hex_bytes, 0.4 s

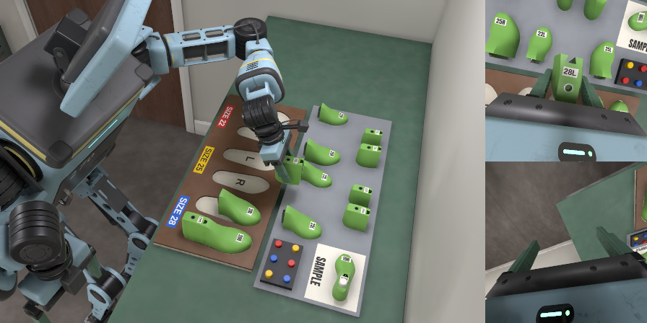R -300 802 394, 0 100 0, 47 0 88, 110. L 124 991 857, 39 91 -12, -31 1 -95, 53. Base. Camera 1099, 0 74 67, 100 0 0

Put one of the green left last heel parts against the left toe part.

800800800800800800000498A326138168047E79F8800800800
